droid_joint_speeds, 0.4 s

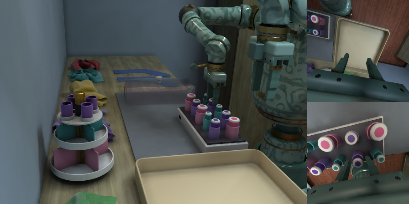R joints 99 16 -108 115 109 -87 126, 363 -27 903, 0 0 -100, -4 -100 0, 45. L joints 97 68 -69 97 147 -142 -98, 462 413 1100, 1 1 -100, 5 100 1, 53. Torso joints 319. Base. Camera 908 1020 1331, -26 -90 -36, -96 26 4

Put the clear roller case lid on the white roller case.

[0.28, 0.38, 0.15, 0.19, 0.38, -0.18, -0.50, 0.59, 0.00, -0.01, 0.00, 0.00, 0.00, 0.00, 0.00, 0.52, 0.000, 0.000, 0.000, 0.000]
